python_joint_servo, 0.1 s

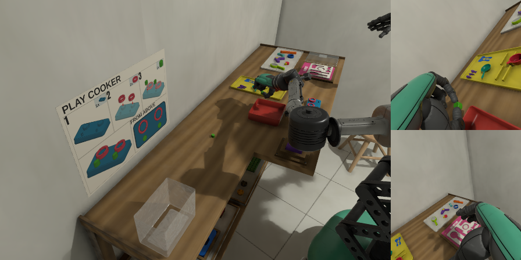R joints 7 59 54 143 67 -90 85, 430 -342 306, 60 48 -64, 69 -72 10, 96, tips 15 -12 123, 21 106 124, 4 106 125, -13 107 122, -28 104 102. L joints 92 50 -87 107 30 -49 63, 647 110 75, 38 -7 -92, -89 24 -39, 2, tips 18 -34 106, 20 -57 108, 7 -44 63, -10 -41 57, -22 -41 52. Torso joints 166. Base. Camera 48 1012 650, 61 -53 -60, -66 -75 0
right.servo_j([0.129, 1.029, 0.949, 2.490, 1.178, -1.565, 1.491])
right.gripper.move(0.096)
right.move_thumb(0.015, -0.012, 0.123)
right.move_index(0.021, 0.106, 0.124)
right.move_middle(0.004, 0.106, 0.125)
right.move_ring(-0.013, 0.107, 0.122)
right.move_little(-0.028, 0.104, 0.102)
left.servo_j([1.609, 0.865, -1.519, 1.865, 0.525, -0.862, 1.104])
left.gripper.move(0.002)
left.move_thumb(0.018, -0.034, 0.106)
left.move_index(0.020, -0.057, 0.108)
left.move_middle(0.007, -0.044, 0.063)
left.move_ring(-0.010, -0.041, 0.057)
left.move_little(-0.022, -0.041, 0.052)
torso.move(0.166)
base.move(0.000, 0.000, 0.000)

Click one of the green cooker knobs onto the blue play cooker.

left.servo_j([1.562, 0.863, -1.514, 1.984, 0.378, -0.847, 1.159])
left.gripper.move(0.000)
left.move_thumb(0.018, -0.040, 0.103)
left.move_index(0.020, -0.050, 0.105)
left.move_middle(0.007, -0.045, 0.063)
left.move_little(-0.021, -0.041, 0.051)
